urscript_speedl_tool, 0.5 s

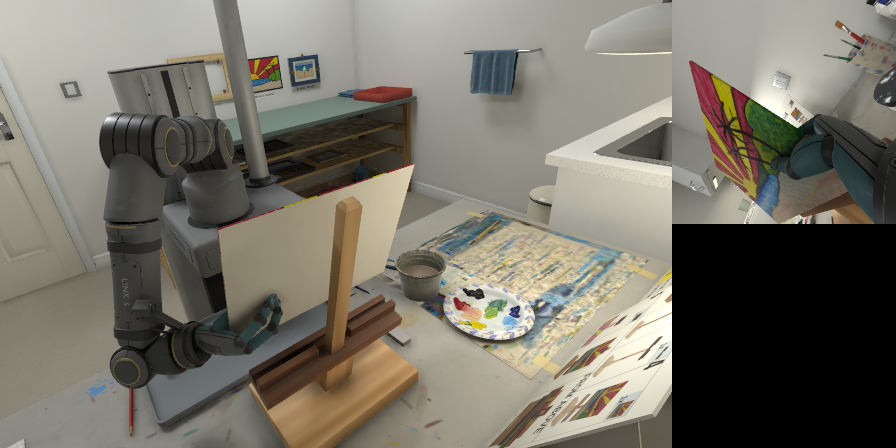R -127 327 429, 72 -42 55, 65 14 -75, 0, tips 12 34 104, 17 44 105, 1 43 104. Base. Camera 551, -4 45 89, 100 10 0

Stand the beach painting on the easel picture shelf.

speedl(in_tool([0.004, 0.019, -0.023, 0.00, -0.01, -0.01]), a=5)
rq_move(255)
set_thumb([0.000, 0.000, 0.000])
set_index([0.000, 0.000, 0.000])
set_middle([0.000, 0.000, 0.000])
set_base([0.000, 0.000, 0.000])
